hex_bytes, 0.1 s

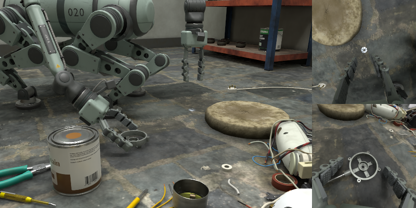R -62 343 751, 76 64 -3, -5 0 -100, 116. L 139 229 1056, 2 100 -5, -93 0 -37, 46. Camera 361, 0 31 95, 100 -1 0

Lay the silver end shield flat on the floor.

8457FD7768008008000008007FF8008008008009B2
